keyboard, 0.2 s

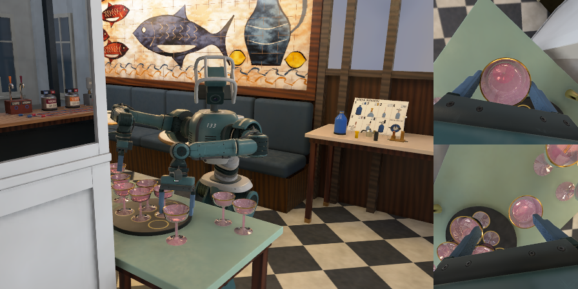R -429 485 1600, -14 99 -4, -23 1 97, 110. L -132 525 1194, -4 97 -24, -99 0 15, 94. Base. Camera 1512, 0 23 97, 100 -2 0

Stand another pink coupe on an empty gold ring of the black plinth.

R> a18 f7 w53 q4 l2 L> a20 r2 w38 q7 x10
